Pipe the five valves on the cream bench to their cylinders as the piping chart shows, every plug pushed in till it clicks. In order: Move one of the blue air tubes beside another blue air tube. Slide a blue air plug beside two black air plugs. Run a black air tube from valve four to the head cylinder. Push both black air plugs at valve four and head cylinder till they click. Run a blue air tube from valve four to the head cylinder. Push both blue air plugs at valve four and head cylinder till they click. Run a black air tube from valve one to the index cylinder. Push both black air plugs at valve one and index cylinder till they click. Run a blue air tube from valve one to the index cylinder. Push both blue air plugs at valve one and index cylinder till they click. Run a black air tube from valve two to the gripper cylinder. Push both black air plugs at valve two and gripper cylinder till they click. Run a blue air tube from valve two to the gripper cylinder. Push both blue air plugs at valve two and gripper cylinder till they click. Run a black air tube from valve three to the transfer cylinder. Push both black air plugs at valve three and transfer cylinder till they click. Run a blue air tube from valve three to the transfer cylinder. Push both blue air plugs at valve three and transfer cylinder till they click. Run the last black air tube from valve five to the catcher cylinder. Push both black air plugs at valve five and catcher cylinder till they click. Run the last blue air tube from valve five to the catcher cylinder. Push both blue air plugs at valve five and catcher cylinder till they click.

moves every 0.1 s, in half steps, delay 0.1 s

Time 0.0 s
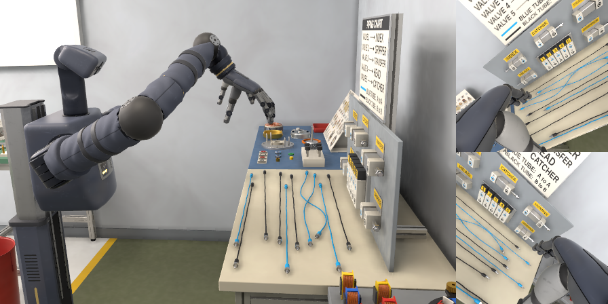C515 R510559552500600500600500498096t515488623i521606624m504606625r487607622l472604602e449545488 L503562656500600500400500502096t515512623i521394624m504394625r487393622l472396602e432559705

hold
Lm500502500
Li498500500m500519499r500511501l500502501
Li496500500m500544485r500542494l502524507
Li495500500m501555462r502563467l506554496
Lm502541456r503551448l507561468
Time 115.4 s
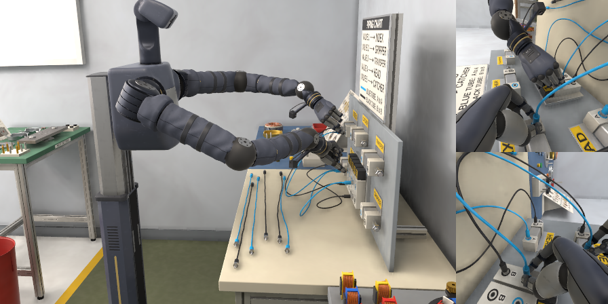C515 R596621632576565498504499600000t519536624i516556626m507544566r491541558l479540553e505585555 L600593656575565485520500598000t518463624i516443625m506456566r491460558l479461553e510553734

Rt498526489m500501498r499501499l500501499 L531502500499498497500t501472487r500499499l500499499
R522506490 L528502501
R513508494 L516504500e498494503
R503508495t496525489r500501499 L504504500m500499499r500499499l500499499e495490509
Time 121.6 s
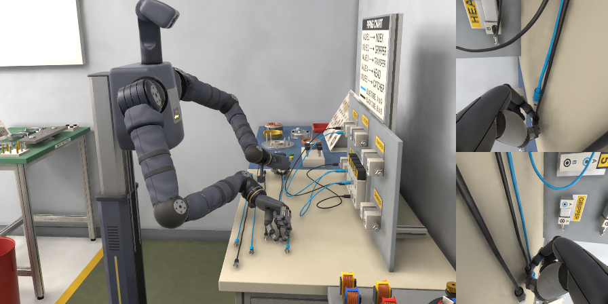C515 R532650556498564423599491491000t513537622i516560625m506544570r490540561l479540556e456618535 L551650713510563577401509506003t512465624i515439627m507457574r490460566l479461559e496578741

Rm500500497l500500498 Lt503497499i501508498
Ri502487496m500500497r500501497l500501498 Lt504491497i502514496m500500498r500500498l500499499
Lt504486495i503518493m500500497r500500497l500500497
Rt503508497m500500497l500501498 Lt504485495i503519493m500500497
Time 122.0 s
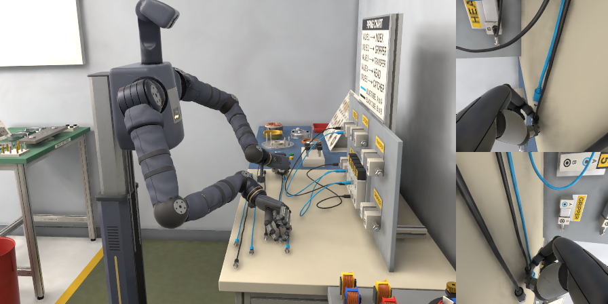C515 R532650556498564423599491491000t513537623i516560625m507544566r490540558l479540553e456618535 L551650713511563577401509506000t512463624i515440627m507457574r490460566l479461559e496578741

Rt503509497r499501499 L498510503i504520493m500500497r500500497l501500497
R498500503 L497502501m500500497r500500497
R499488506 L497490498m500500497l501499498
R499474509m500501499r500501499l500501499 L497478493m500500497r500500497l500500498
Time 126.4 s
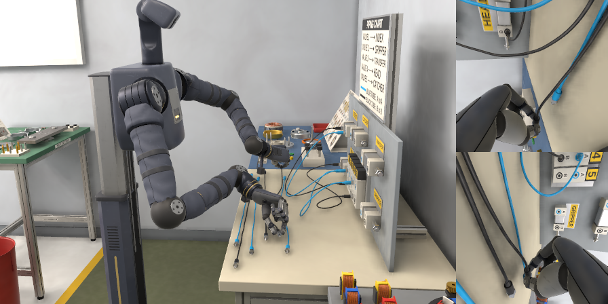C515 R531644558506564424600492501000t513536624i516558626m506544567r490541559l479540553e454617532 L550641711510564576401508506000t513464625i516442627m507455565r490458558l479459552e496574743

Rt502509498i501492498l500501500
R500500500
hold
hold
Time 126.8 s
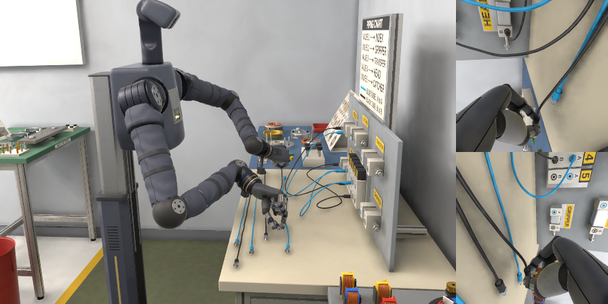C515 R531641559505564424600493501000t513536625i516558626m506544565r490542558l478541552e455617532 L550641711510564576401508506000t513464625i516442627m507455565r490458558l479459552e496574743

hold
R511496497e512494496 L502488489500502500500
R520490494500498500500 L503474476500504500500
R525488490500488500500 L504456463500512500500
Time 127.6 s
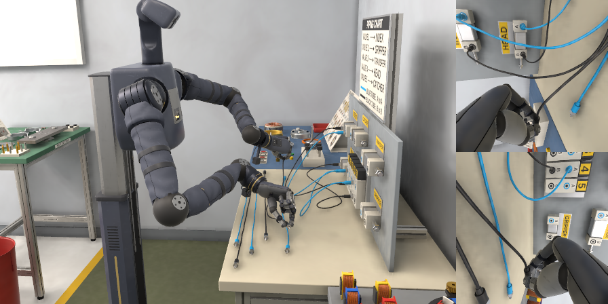C515 R538638556517564425598494517000t513536625i516558627m506544565r490542558l478541553e456613526 L552627699523563574403507523000t513464625i516442627m507455565r490458558l479459552e498571743

R526488488499468502500 L509420435501534503500t501491497m500500501l500500501
R527488486501470503500 L510422434502534501500
R527488486502470501500t501509498i502490497 L512424430502534501500
R527488486500470500500t501511497i502489496m500500499r499501499 L516432423499534502500
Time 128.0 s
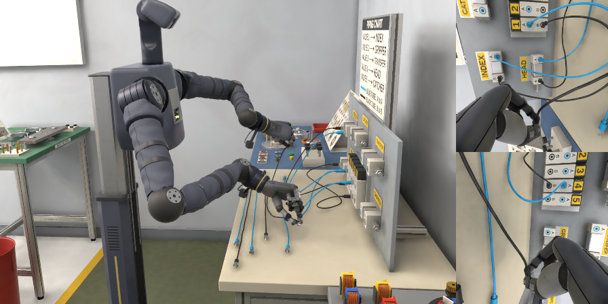C515 R544636554533564430592495539000t513536624i516558627m506544565r490542559l478541553e455606517 L555610684540563567412505547000t512464624i516442627m507455566r490458558l478459553e501564742

R527490486499470502500t501512497i502488496m500501498r499501498l500501499 L521442416499534502500e531472477
R530490486499468502500t501511497i501490497 L525458410502536501500t502490497i502510497e537472466
R530490486499468502500t502509497i501491497 L529472407502536501500t502488497i502511497m500500499l500500499
R530492486501468503500t503510497i502489497 L531486404501534503500t502487496i502512496m500500498r500499499l500499498
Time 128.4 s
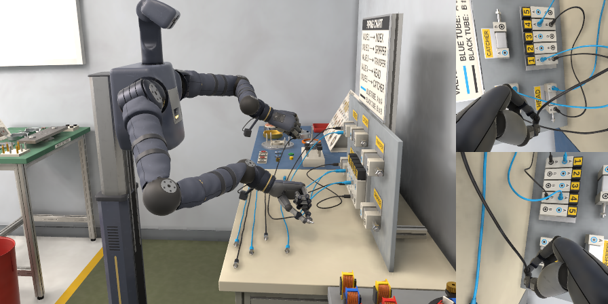C515 R551633552548563439581496559000t512536624i516558626m506545564r489543557l478542552e454598509 L560599666555563555427504568000t512464624i516442627m507455566r490458558l478459553e508558737

R529492487502470501500t502511497i502488496 L532496405499536502500t502486496i502514495m500500497r500499498
R530492486500470500500t502513496i502487495m500500499 L534508406499536502500t502486495i502516494
R530492486499468502500t502515495i502486494r500500499l500500499 L536518407499536502500t503485495e527502456
R532492487499468502500 L538526408502536501500
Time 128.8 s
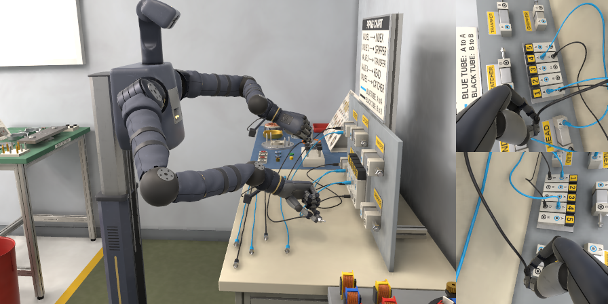C515 R558632549559564451565498576000t512536624i516557626m506545563r489543557l478542552e454589503 L567598644566564540447502585000t512463624i516442626m507455563r490457557l478458551e515557727

R532494487501470503500 L538530411502538501500
R532496487501470503500i502485495 L539540414499538502500
R533494485500468500500r500501500 L539548421499536502500
R533496488500470500500 L535560439499534502500e512516465
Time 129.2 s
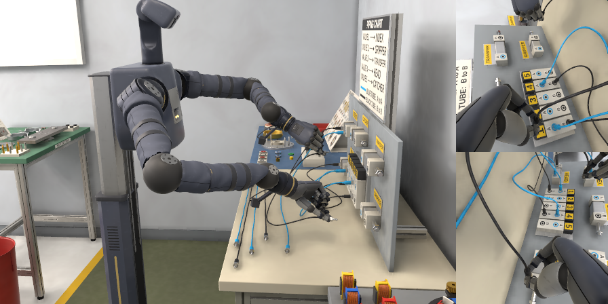C515 R565631547568565465546499589000t512536624i516558626m506545563r490543556l478542551e457580500 L576605624574564521471501596000t512463624i516443626m507455563r490457556l478458551e520559717

R530498490501472503500 L533566457499534502500
R523500505502476504500t503512496i502487495 L526560481500528500500
R516500508503482502500t503514496i502485495 L514546504500518500500
R513500494500488500500t503511496i502488496 L505536515499514502500t504486495i502514495
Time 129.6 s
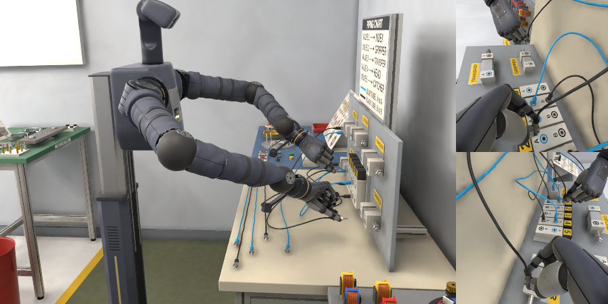C515 R571630547573565480528498596000t512536624i516557626m506545563r490543556l478542551e466566498 L582618616576565506492500600000t512463624i516443626m507455563r490457556l478458551e522562710

R514496481497494498500t502508498i501492498 L503532518499512502500t504490497i502510497r500500499
R514498485498494499500t503509497m500500501r500499501l501500501e540444520 L504532517500512500500t503492498i501507498r500500501e495508509
R510504492498490503500t502508498i501492498m500500502l501499501e539456521 L507534516500512500500t503491498m500500501l501501501e496502510
R517504492500484504500m500499502r500499502l501499502e546456535 L516540517500516500500m500500502r500501502e499502502
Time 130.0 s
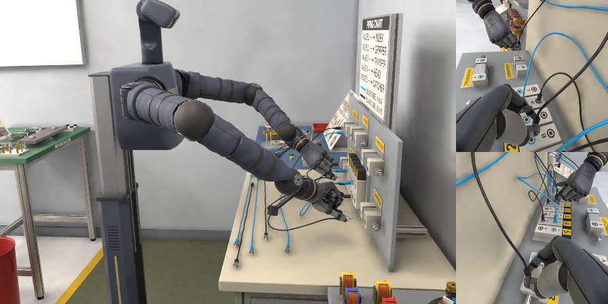C515 R574630544575564484522499598001t513536624i516558627m506545563r490543557l478542551e477550502 L583625619576565499502500600000t512464625i516442627m507455563r490457557l478458551e521564713

R524504491500480504500m500499502e551468539 L523546519500518500500l501501502
R526506495499486502500e541488532 L527538514501512503500
R521510496e522506518 L523526505501506503500
R511506497e507508507 L514510499500502500500i502511497m500500501
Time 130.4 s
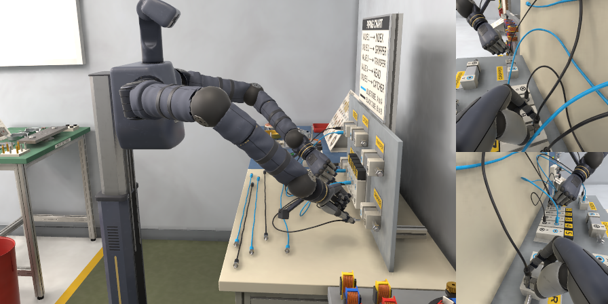C515 R580631543575566491511500599000t513536624i516558627m506544565r490542558l478541553e486543508 L588633622575566491512500599000t513464625i516442627m507455565r490458558l479460553e521564712

Re502504501 Lt503492498
hold
hold
Li501510497
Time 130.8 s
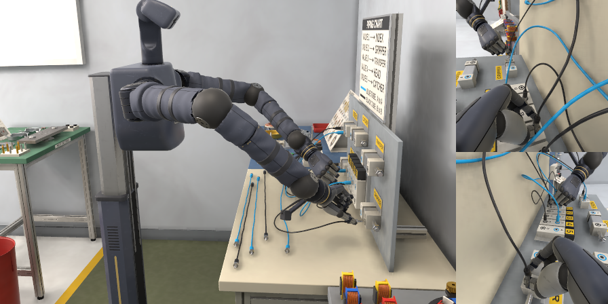C515 R580631543575566491512500599000t513536624i516558627m506544566r490542558l478541553e487544509 L589634621575566491512500599000t514464625i517442627m507455566r490458558l479460553e522564710

hold
R500502500
R500502500
R500500500
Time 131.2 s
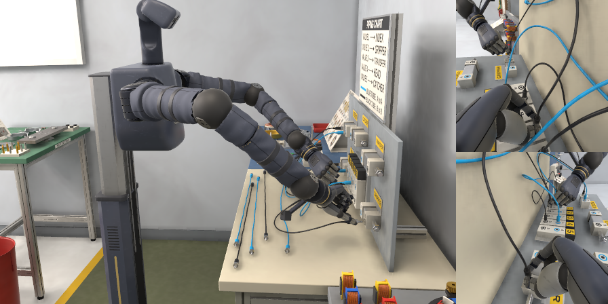C515 R580632543575566491512500599000t513536624i516558627m506544566r490542558l478541553e487544509 L589634621575566491512500599001t514464625i516442627m507455566r490458558l479460553e522564710

hold
hold
R503498499501502503500 L506500499
R507496500501504503500 L513500498500498500500
R510498499501504503500 L514500499
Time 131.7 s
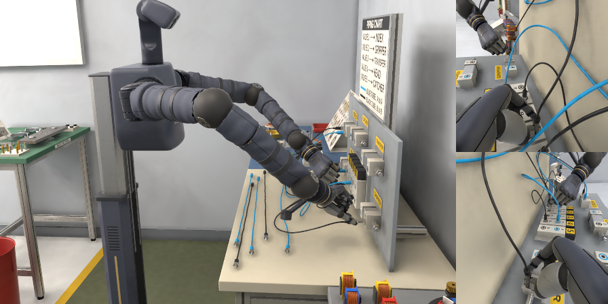C515 R581631543574566491513500599000t513536624i516558627m506544566r490542558l478541553e488544510 L590634621575566491512500599001t514464625i516442627m507455566r490458558l479460553e522564710

R508500498e500506500 L512500500
Re497504498
R500500500
hold
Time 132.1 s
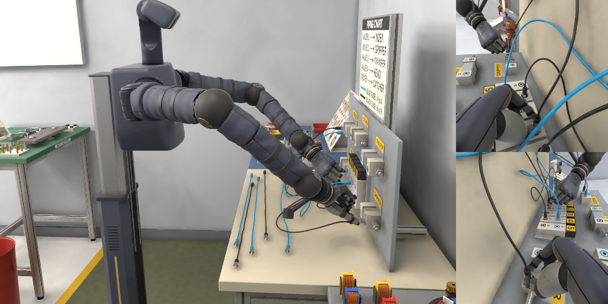C515 R582631542573567490514500599000t513536624i516558627m506544566r490542558l478541553e488544510 L592634621575566492511500599001t514464625i516442627m507455566r490458558l479460553e523563708

hold
hold
hold
R503500499t501512496i502488496 L503502499t502487496i502514495
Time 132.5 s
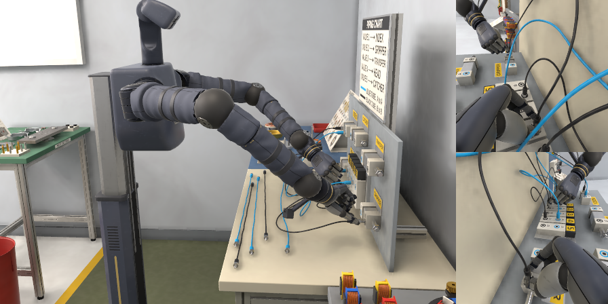C515 R582631542574567490514500599000t513536624i516558627m506544566r490542558l478541553e488544510 L592634621575566492511500599001t514464625i516442627m507455566r490458558l479460553e523563708

R507500500t502516495i503484494m500501499r500500499 L507502500t502483495i502518494m500500499r500499499l500499499
R513502498m500501498r500501498l500501499e507510504 L514502499t502482494i503519493m500500498r500499498
R518502497e504510505 L519502500t503479492i504522491l500499498
R517502496t502518494i502484494l500501499 L518504502t503475490i505525489m500500498
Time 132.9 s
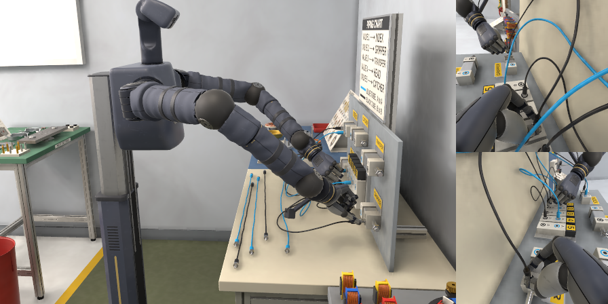C515 R583631542573567490514500599000t513536624i517557626m506545564r490543557l478541552e489545511 L593634621575566491511500599000t515464625i516443627m507455565r490457557l478459552e523563707

Rt503520492i503481492m500500499l500500499 Lt503472489i504528487
Rt504523491i504478491r500500499 Lt503470487i505530485r500500499
R508502498t504526489i504475489 Lt504467485i506532483
Rt504529487i504471486 L513504501
